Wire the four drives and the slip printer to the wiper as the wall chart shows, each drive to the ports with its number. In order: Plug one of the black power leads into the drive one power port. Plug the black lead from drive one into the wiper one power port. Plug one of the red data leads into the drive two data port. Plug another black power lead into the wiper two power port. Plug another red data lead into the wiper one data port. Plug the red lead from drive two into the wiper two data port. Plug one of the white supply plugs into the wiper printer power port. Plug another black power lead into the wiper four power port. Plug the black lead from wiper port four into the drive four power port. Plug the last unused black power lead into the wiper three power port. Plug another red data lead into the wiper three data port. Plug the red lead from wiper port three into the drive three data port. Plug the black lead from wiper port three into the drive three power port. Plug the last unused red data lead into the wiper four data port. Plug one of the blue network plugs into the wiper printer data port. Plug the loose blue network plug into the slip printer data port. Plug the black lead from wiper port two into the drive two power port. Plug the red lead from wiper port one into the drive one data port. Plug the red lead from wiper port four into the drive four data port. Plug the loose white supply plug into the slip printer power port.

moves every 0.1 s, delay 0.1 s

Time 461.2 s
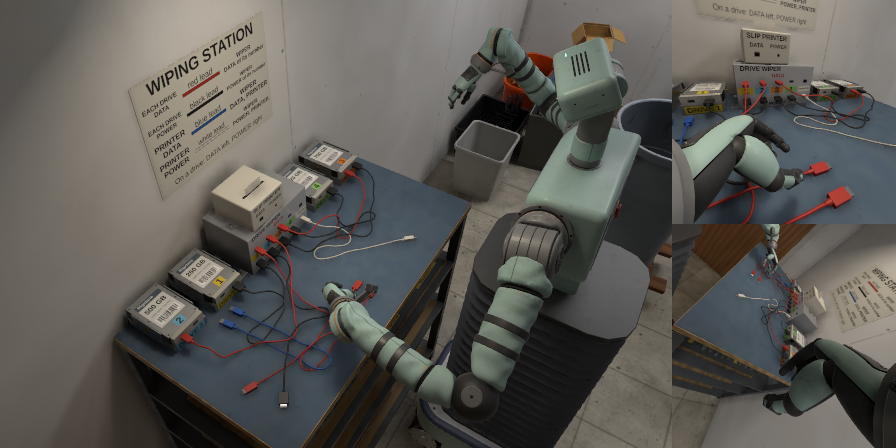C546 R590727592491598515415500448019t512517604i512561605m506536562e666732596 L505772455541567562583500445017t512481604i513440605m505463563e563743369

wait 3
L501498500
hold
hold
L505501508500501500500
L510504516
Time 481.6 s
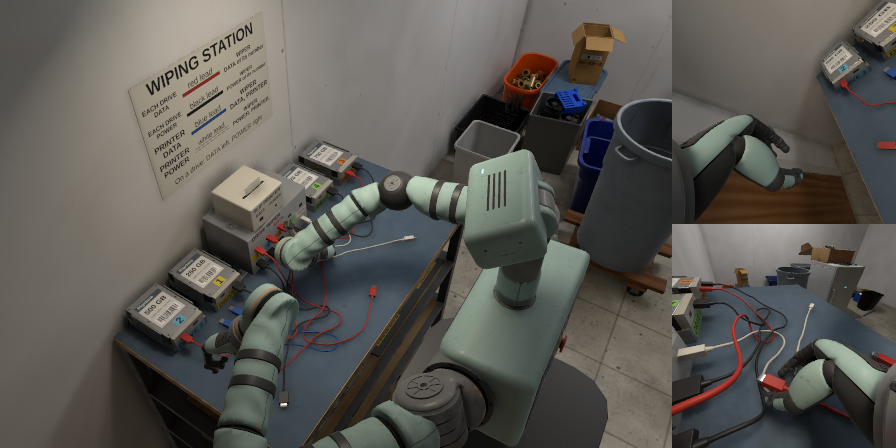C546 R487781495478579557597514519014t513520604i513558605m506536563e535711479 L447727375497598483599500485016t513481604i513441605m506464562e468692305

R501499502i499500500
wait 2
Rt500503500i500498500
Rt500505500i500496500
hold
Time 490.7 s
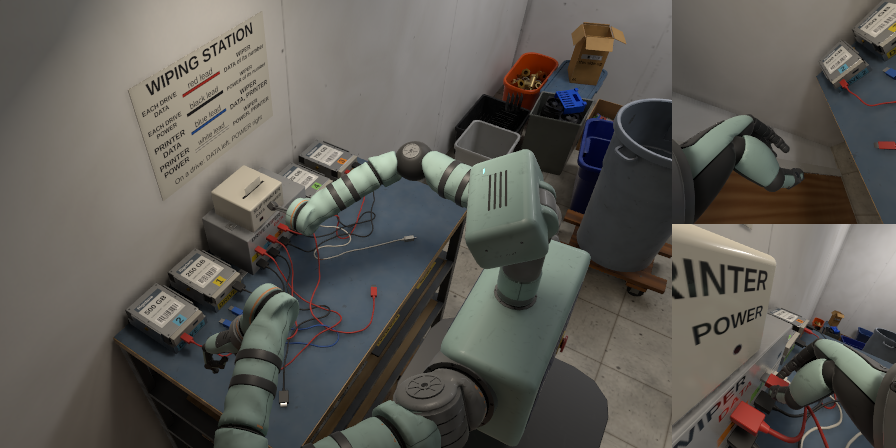C546 R472762510460587529550495586003t512529604i513552605m506538552e545700493 L447727376497598483599500485016t513481604i513441605m506464562e468692305

R500499500501500502500t505528486i506470484
R501500499506500510500i506471484
R502501499512501519500t505526487i506472485
R502502499515501523500t505525488i506473486
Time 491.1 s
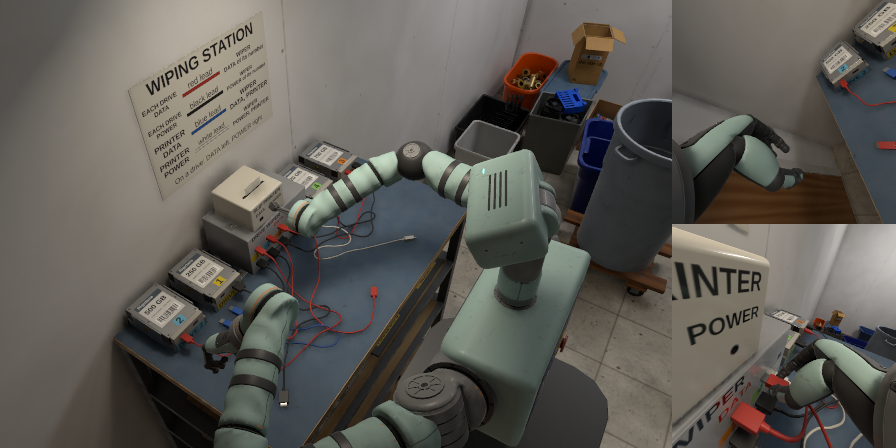C546 R472762510448577537552494585003t512530604i513551605m506538552e546701494 L447727376497598483599500485016t513481604i513441605m506464562e468692305

R501502499514501522500t505524489i505475488
R500501499506502515500
R499498500500502507500t505523490i505476489
R498498501502499501500t505522490
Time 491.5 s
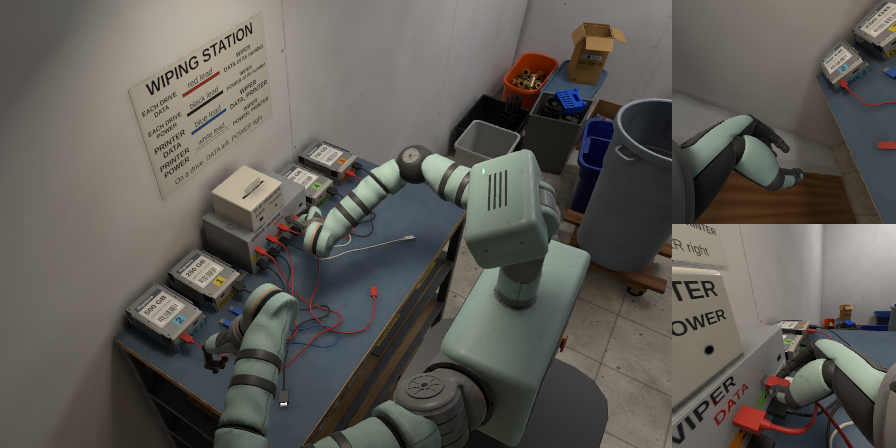C546 R472763509435560546555496583003t512530604i513552605m506538552e546704494 L447727376497598483599500485016t513481604i513441605m506464562e468692305

R498498501505496497500
R498498501502498499500t506522491i505476489
R498498501497502503500
hold
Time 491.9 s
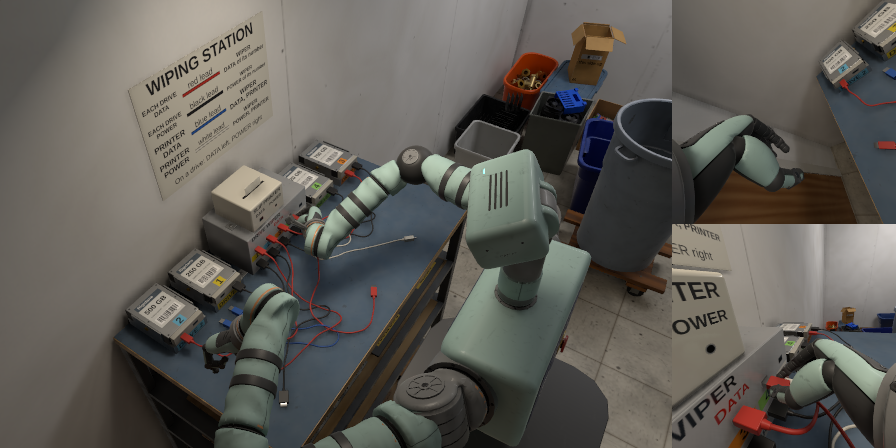C546 R472763510434559546555495583003t512529604i513552605m506538552e546704494 L447727376497598483599500485016t513481604i513441605m506464562e468692305

hold
hold
hold
hold
R498498502497500498500
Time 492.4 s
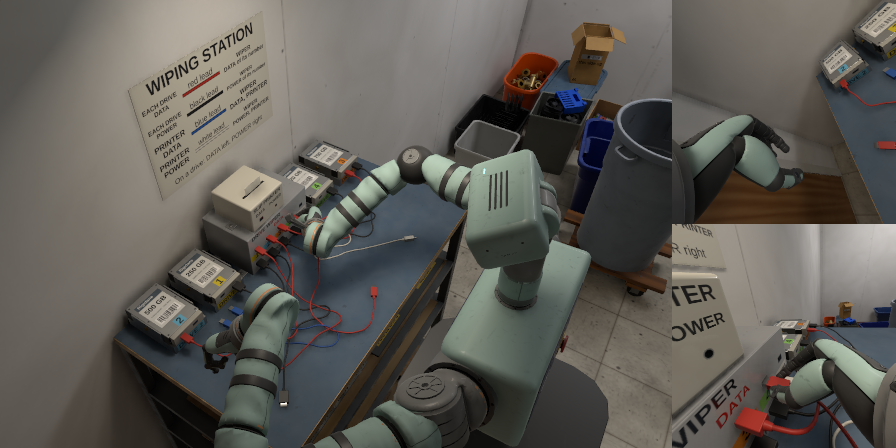C546 R472763510434559546555496583003t512529604i513552605m506538552e546704494 L447727376497598483599500485016t513481604i513441605m506464562e468693305

R497497502494499497500
R497496502494501499500
R498497502496502501500
R498499501501499499500
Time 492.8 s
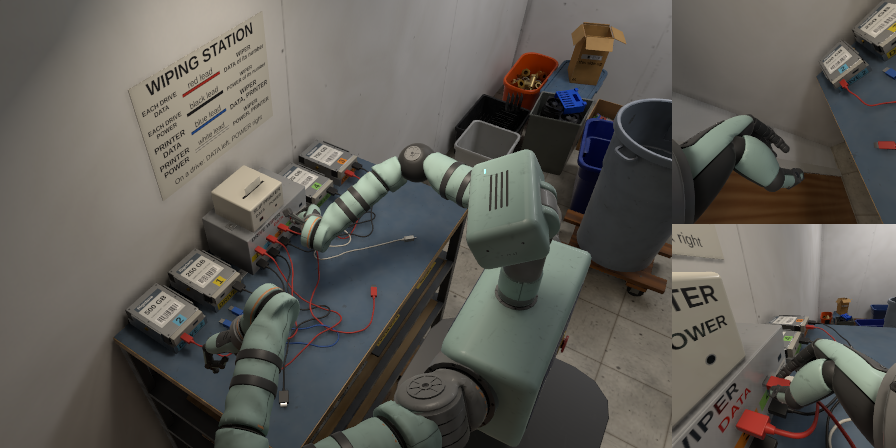C546 R472762510436564543557502582003t511529604i513551605m506538552e547703494 L447727376497598483599500485016t513481604i513441605m506464562e468693305

R498498501505495497500
R498498501502498500500
R498498501498502503500
R498498501498502502500
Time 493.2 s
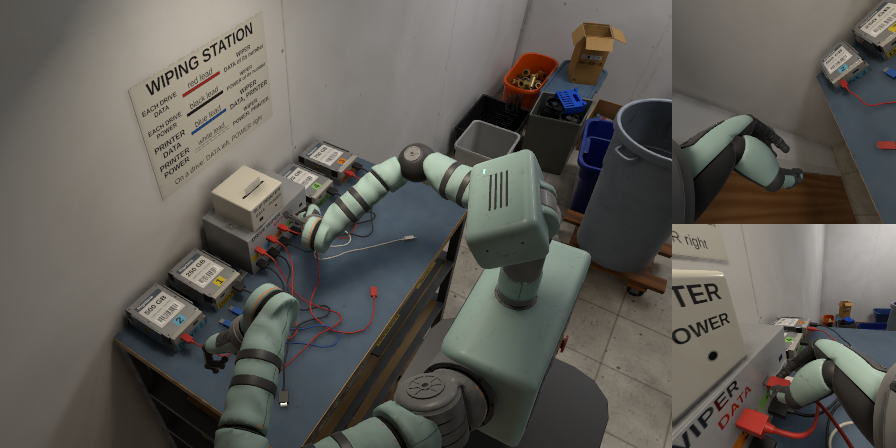C546 R472762510436564543555499583003t512529604i513552605m506538552e547703494 L447727376497598483599500485016t513481604i513441605m506464562e468693305

R498498501499501501500t507522490
hold
hold
R498499502499499500500t508532483i507468482m500499501
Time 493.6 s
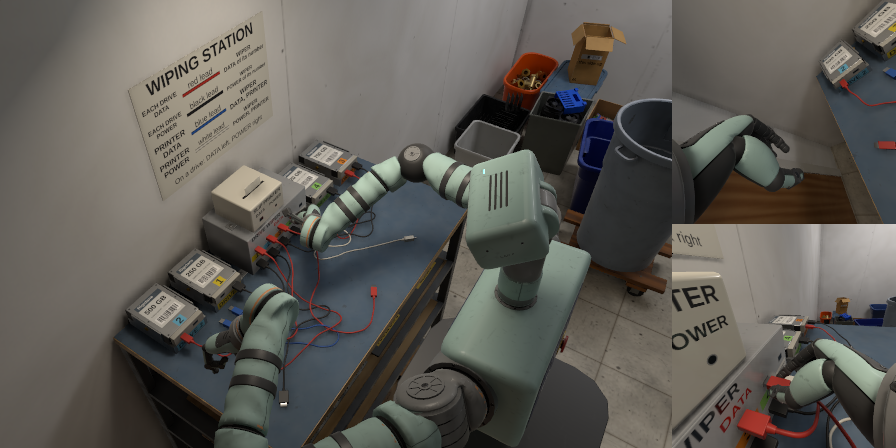C546 R472762510437564543556501583003t512529604i513552605m506538552e547703494 L447727375497598483599500485016t513481604i513441605m506464562e468693305

R497498502498499500500t508533481i508466479
R497498502498500501500t508535480i508465478
R496498503498501501500
R495499503496504503500
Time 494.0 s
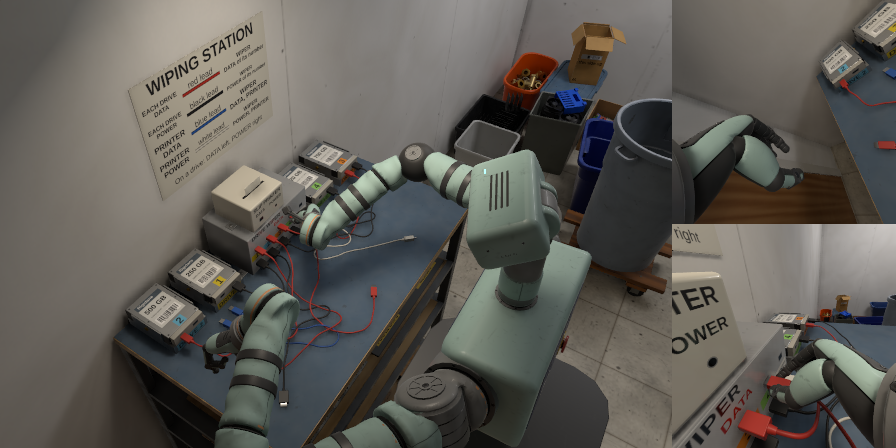C546 R471762510437566541558504582002t511530604i513551605m506537553e547703495 L447727375497598483599500485016t513481604i513441605m506464562e468693305

R493500503495506504500t510535480
R492500504499503501500
R492500504503499499500
R495500503500500500500
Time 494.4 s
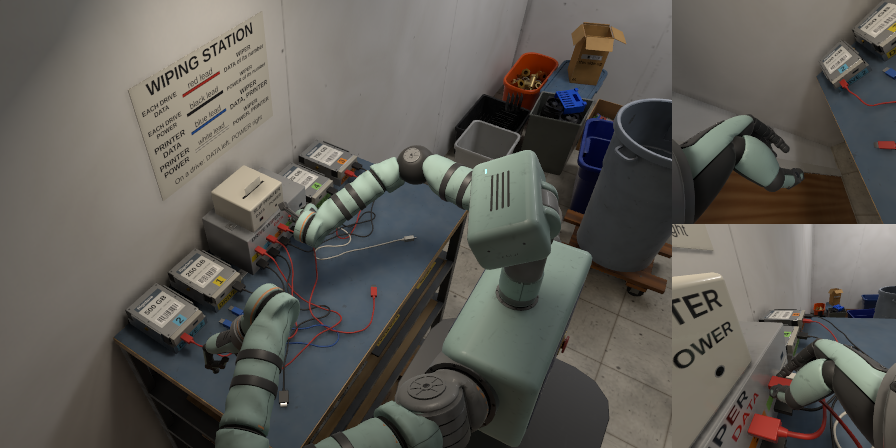C546 R470762511438565543561506579002t511530604i513552605m506537553e545704493 L447727375497598483599500485016t513481604i513441605m506464562e468693305

R495500503496504503500
hold
R495501503499501501500t507534480i508464478
hold
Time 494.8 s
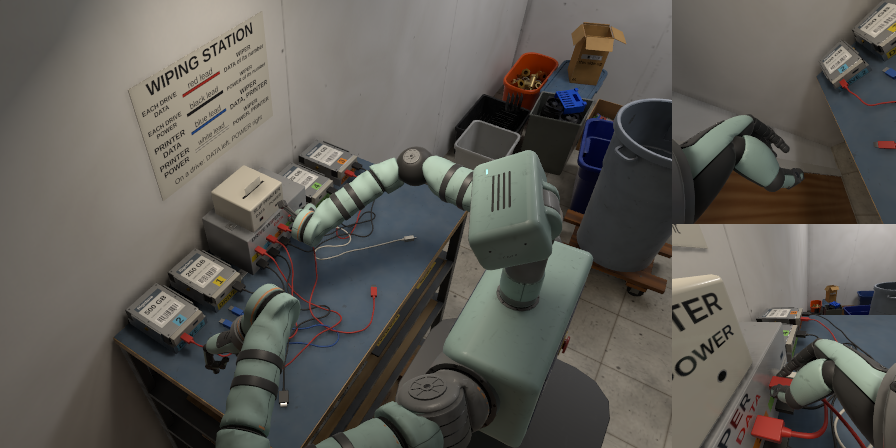C546 R470762511438565543564510576001t510530603i513552605m506537553e545704492 L447727375497598483599500485016t513481604i513441605m506464562e468693306

hold
R498501501502498500500
R500501500503496498500
R502501499504495497500
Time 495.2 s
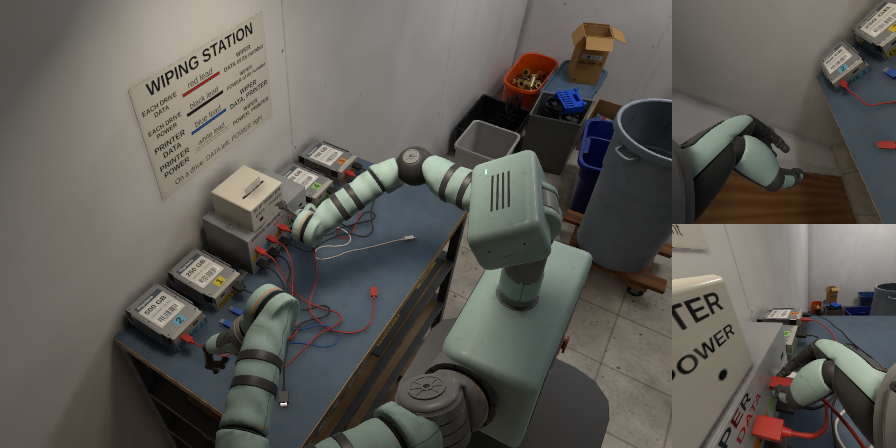C546 R470762511438565543561507579001t510531603i513552605m506537553e545704493 L447727376497598483599500485016t513481604i513441605m506464562e468693306

R503500498504495498500
R503500498
hold
R502499498500499500500
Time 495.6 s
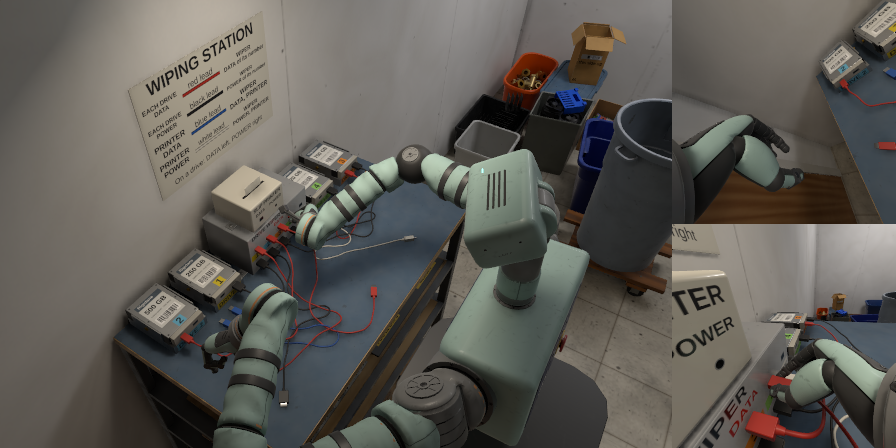C546 R470762510437565543559504581002t511530604i513552605m506537553e546703494 L447727376497598483599500485016t513481604i513441605m506464562e468692305

hold
R502498500500500500500
hold
hold
hold
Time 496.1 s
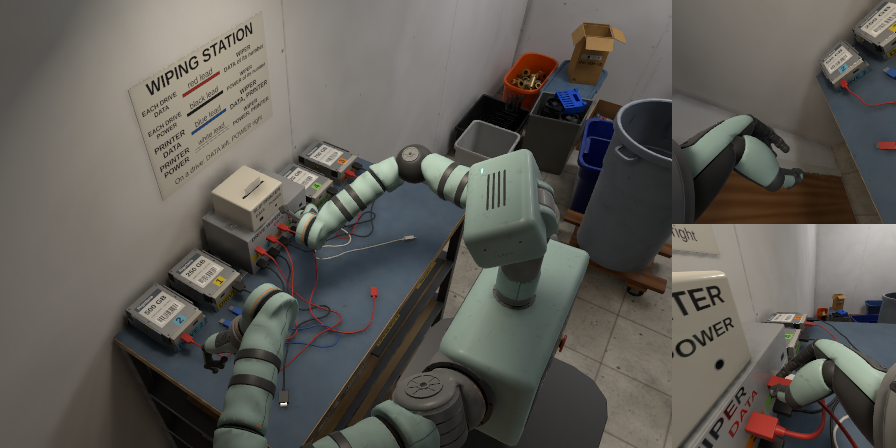C546 R470762511437565543559503581002t512530604i513552605m506537553e546703494 L447727376497598483599500485016t513481604i513441605m506464562e468692305

Rt505530484i507468482
Rt501514495i502485495
Rt500499500i500501500
Rt500499500i500501500
Rt500499500i500502500
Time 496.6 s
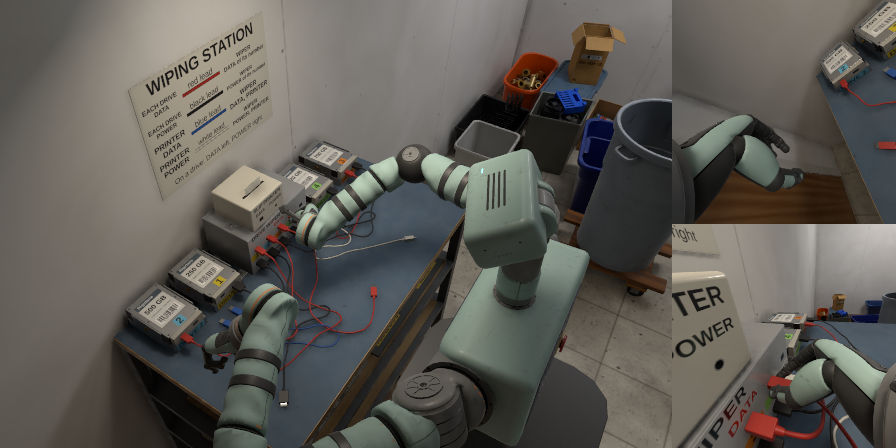C546 R470762510437565543559503581005t511528604i513554606m506537553e546703494 L447727376497598483599500485016t513481604i513441605m506464562e468692305

Rt500499500i500502500
Rt500496500i500504500
Rt501491500i500507500m500499504
Ri500504500m500499506
Rt501495500m499499507
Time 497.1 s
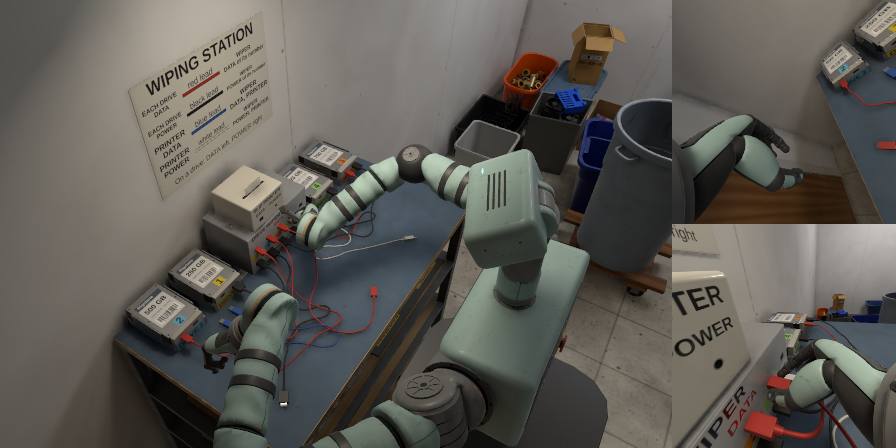C546 R470762510437565543559503581015t512521604i513560606m506536556e546703494 L447727376497598483599500485016t513481604i513441605m506464562e468692305

Rm499500505
Rm499500504
R501498499m500500502
R506491496
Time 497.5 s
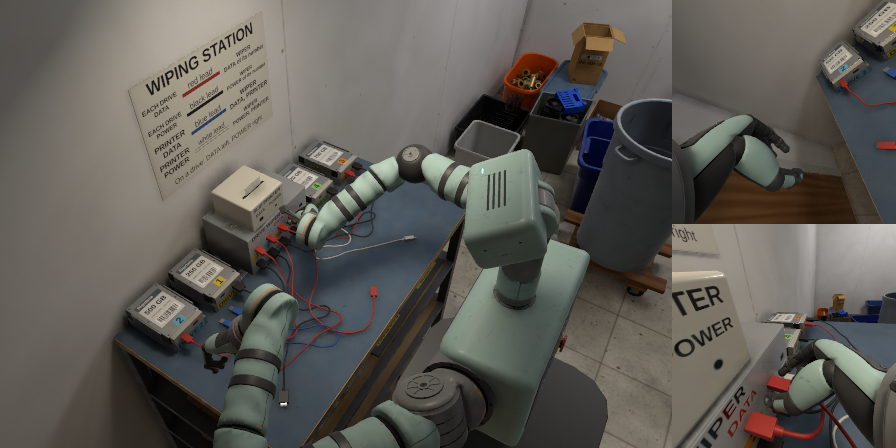C546 R470762510437565543559503581016t512519604i513560606m505536561e546703494 L447727376497598483599500485016t513481604i513441605m506464562e468692305

R513481492500499500500
R522478486m500501501
R530480481
R530488481
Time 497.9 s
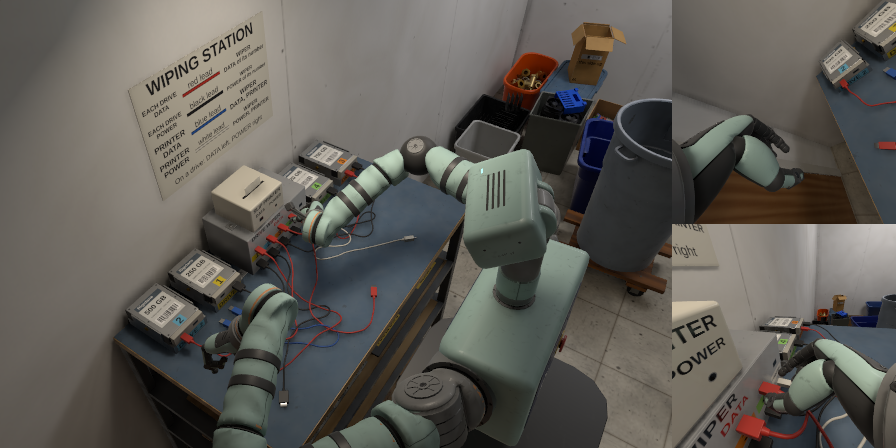C546 R477755505437565542558504581016t512519604i513560606m505536562e551696498 L447727376498598483599500485016t513481604i513441605m506464562e468692305

R525497485
R515501491
R506501497
hold
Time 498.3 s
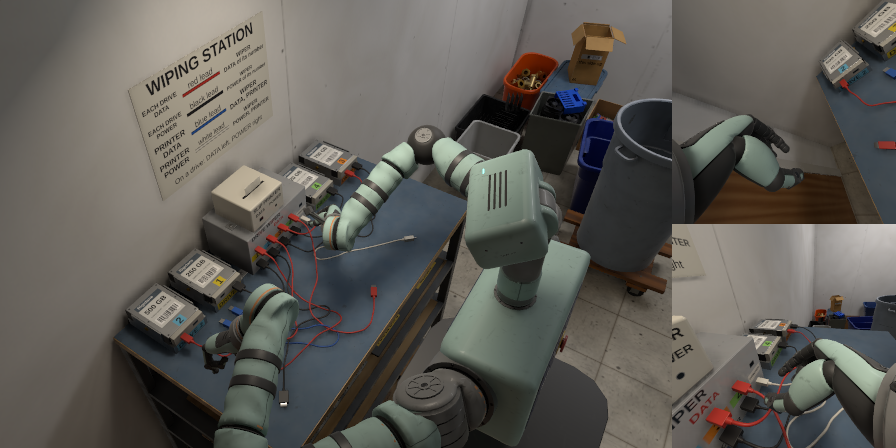C546 R485754500437565542558503581016t512519604i513560606m505537562e552693499 L447727376497598483599500485016t513481604i513441605m506464562e468692305

hold
hold
B500507500
B501520500
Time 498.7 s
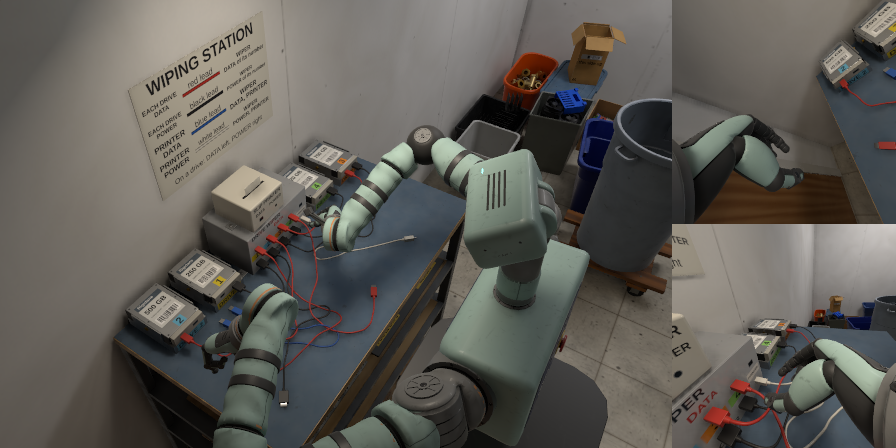C546 R485754500437565542558503581016t512519604i513560606m505537562e551693498 L447727376497598483599500485016t513481604i513441605m506464562e467692304

B502534500
B502546500
B502552500
B501552500
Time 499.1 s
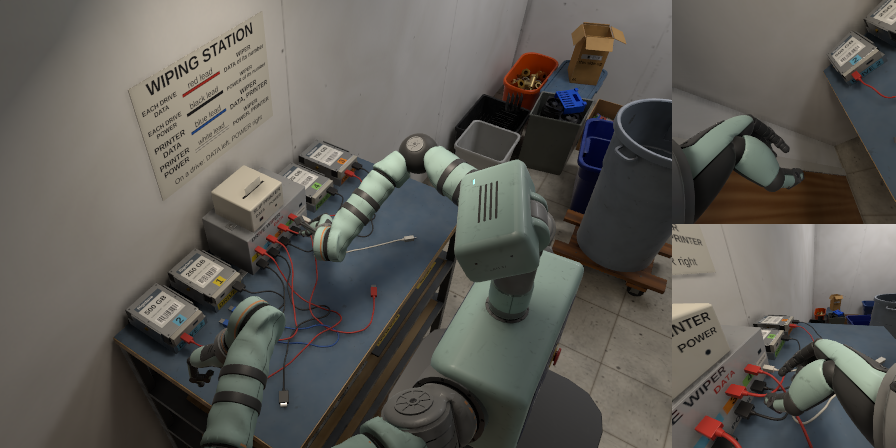C546 R476755487437565542558504581016t512519604i513560606m505537562e540693482 L437727363497598482599500485016t513481604i513441605m506464562e457693289

B501546500
B501534500
R506500506 B501519500
hold
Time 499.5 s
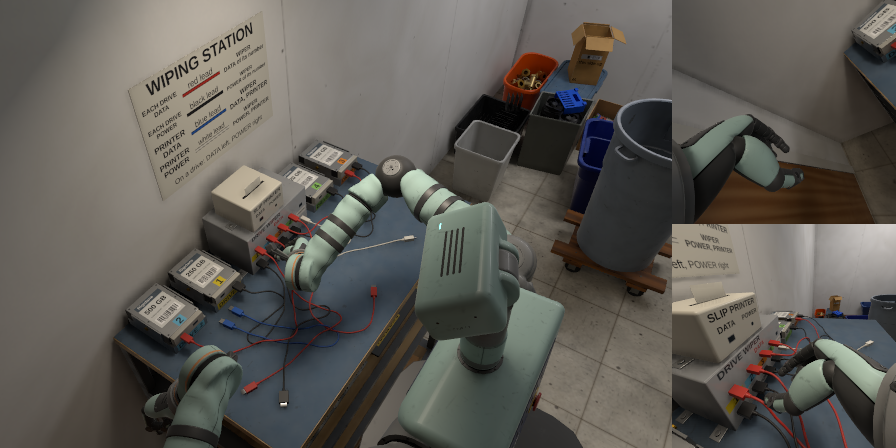C546 R465754470437565543558503581016t512519604i513560606m505537562e532693471 L426727346498599483599500485016t513481604i513441605m506464562e447692278

hold
hold
hold
hold
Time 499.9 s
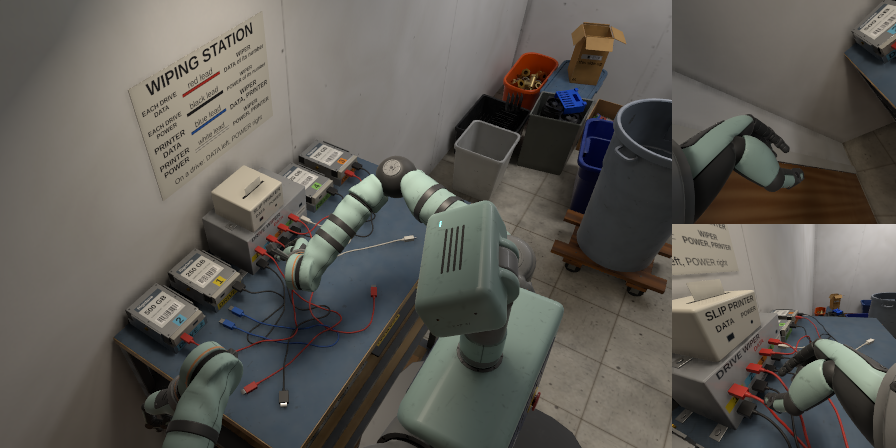C546 R466754472437565542558504581016t512519604i513560606m505537562e532693470 L427727348497598482599500485016t513481604i513441605m506464562e447692277

hold
hold
hold
hold
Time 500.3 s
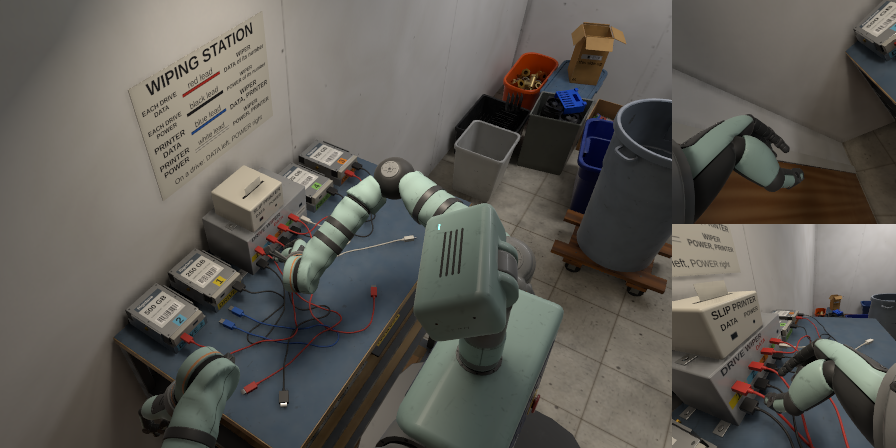C546 R465754471437565542558503581016t512519604i513560606m505537562e532693470 L426727347498598483599500485016t513481604i513441605m506464562e447692277

hold
R496499488
R490499476
R484499465501499499500
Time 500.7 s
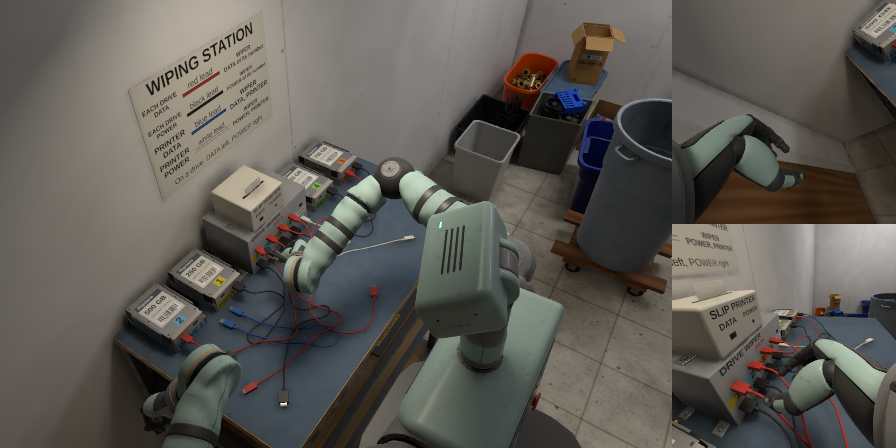C546 R464755468437565542558503581016t512519604i513560606m505537562e528693467 L427727347497598483599500485016t513481604i513441605m506464562e447692277

R480500457
R479504453500499499500
R479510454500499498500
R484521463
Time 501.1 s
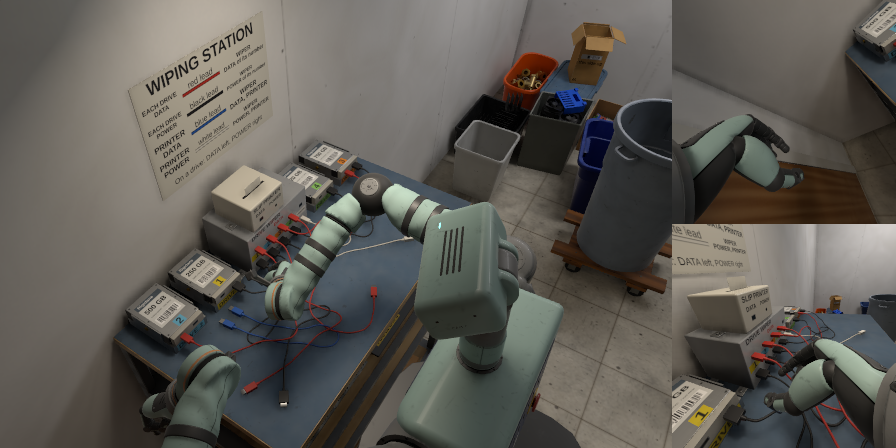C546 R454757449438566542557501582016t512519604i513560606m505537562e514696451 L426727347497598483599500485016t513481604i513441605m506464562e447692277

R490530474500499500500
R496530487500499500500
R500524497
R502513501500499500500
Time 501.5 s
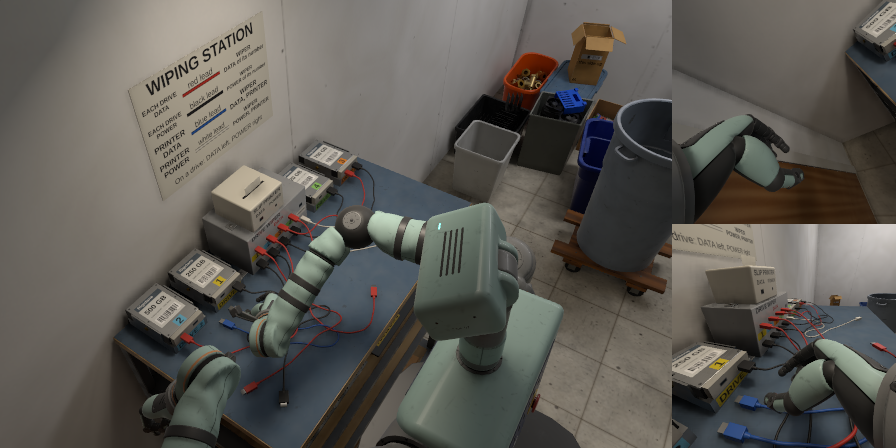C546 R449769439439567542557500582016t512519604i513560606m505537562e510707443 L426727347497598483599500485016t513481604i513441605m506464562e447692277

hold
hold
hold
R494502505500498500500t501501500i500499499
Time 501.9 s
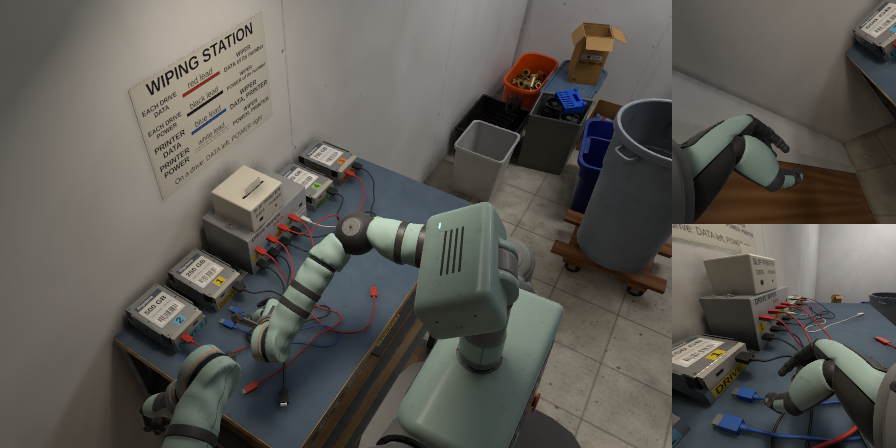C546 R449771440439567542556500583016t512519604i513560606m505537562e510708443 L426727347497598483599500485016t513481604i513441605m506464562e447692277

R486505511500496500500
R482507513500494500500i500499500
R481509513500494501500
R485513511500496501500
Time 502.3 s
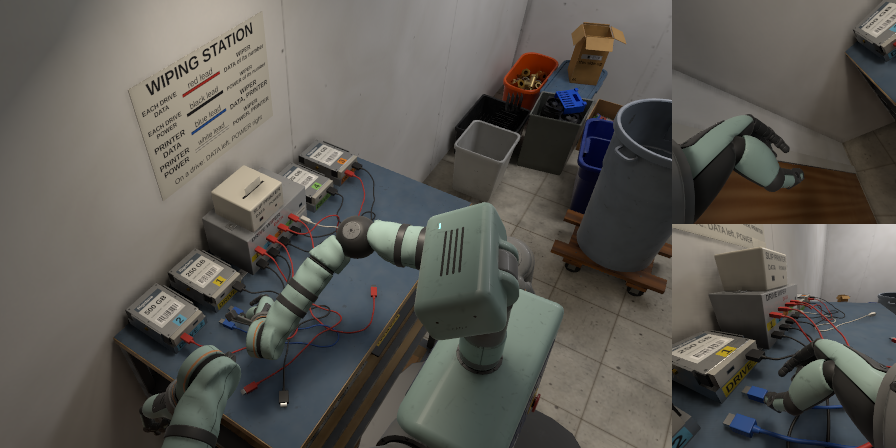C546 R441775445436567538550500586015t513520604i513559605m505537563e511713443 L426727347497598483599500485016t513481604i513441605m506464562e447692277

R490516507
R495514503
R500510502
R501505501
